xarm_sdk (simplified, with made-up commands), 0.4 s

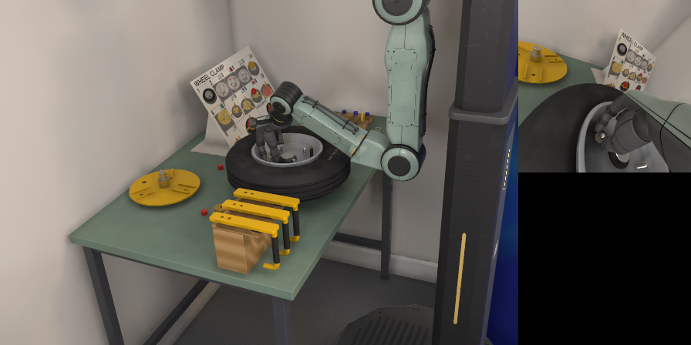R 481 -52 847, 0 0 -100, 73 -68 0, 0, tips 6 47 148, 34 67 150, 8 54 84, -14 51 74. Base. Camera -289 1327 1647, 45 -76 -47, -88 -47 -8
arm.set_servo_cartesian([481.1, -51.6, 847.3, 179.9, 0.2, 46.8])
arm.set_gripper_position(0)
arm.move_thumb(6.3, 47.2, 148.4)
arm.move_index(33.7, 67.0, 149.5)
arm.move_middle(8.3, 54.1, 83.6)
arm.move_ring(-14.2, 50.9, 74.3)
base.move(0.0, 0.0, 0.0)

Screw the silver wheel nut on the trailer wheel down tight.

arm.set_servo_cartesian([481.2, -51.6, 847.4, 179.9, 0.2, 46.8])
arm.move_thumb(17.8, 52.0, 146.8)
arm.move_index(27.2, 61.9, 147.2)
arm.move_middle(8.3, 54.0, 83.7)
arm.move_ring(-14.1, 50.9, 73.5)
